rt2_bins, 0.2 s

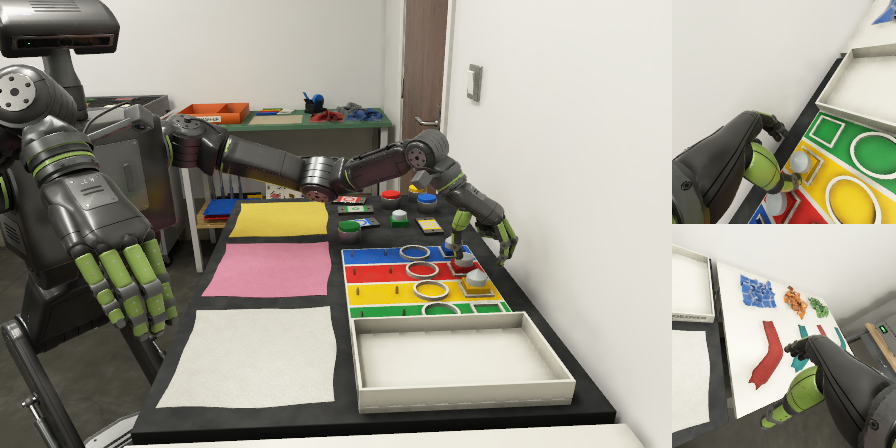R 528 -172 230, 0 0 -100, 100 0 0, 96, tips 15 -12 123, 21 106 124, 4 106 125, -13 107 122, -28 104 102. L 665 418 89, 6 2 -100, -97 -24 -6, 61, tips 15 -9 124, 24 -84 125, 7 -85 125, -10 -40 66, -21 -39 60. Base. Camera 978 -369 494, -60 70 -38, 77 64 -2

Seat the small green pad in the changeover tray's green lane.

0 128 128 128 128 128 128 0 128 128 128 128 128 128 128 128 128 128 128 128 128 128 128 119 134 128 128 128 132 95 128 128 128 128 128 128 128 128 128 128 128 128 128 128 128 128 128 128
